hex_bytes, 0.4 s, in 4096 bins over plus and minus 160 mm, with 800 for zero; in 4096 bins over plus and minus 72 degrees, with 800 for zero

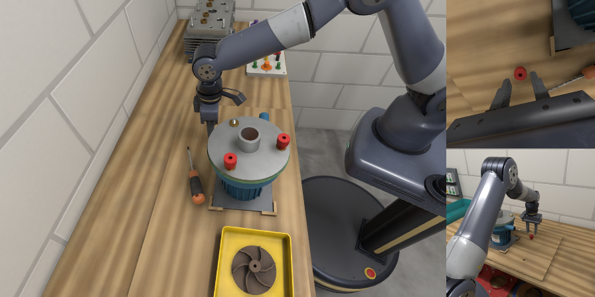R -38 528 499, -1 100 1, -3 1 -100, 38. Base. Camera 596, 0 78 62, 100 0 0

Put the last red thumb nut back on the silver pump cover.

817805972800800800A72800800800
